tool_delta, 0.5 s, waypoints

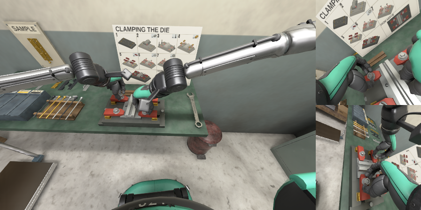R -51 345 267, 1 100 0, -83 1 55, 26, tips 15 26 124, 23 67 125, 6 67 125, -10 40 63, -22 40 56. L -171 344 355, 0 100 1, -3 1 -100, 25, tips 15 -26 124, 24 -66 125, 6 -67 126, -10 -41 63, -21 -39 57. Base. Camera 430, 1 76 65, 100 -1 0

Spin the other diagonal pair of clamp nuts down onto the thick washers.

R499501500499501474501t500500500i500500500m500500500r500500503l500500501 L500499500500499469501t500500500i500499500m500500500r500500503l500500502 B500500500
